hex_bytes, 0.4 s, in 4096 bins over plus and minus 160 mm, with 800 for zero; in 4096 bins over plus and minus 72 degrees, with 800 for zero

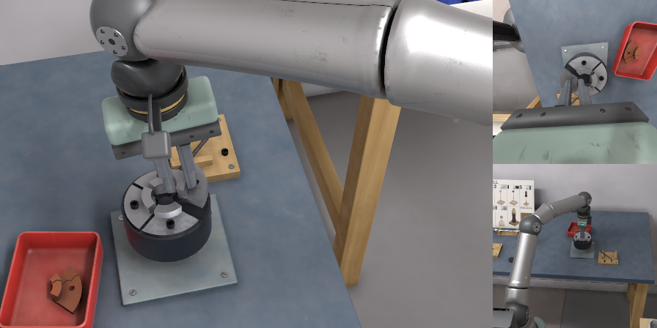R -71 629 504, 12 99 -3, -97 11 -22, 13. Camera 768, 1 77 64, 100 -1 0

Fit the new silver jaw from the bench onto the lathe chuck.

7F57FD82E7D38047FDEEA
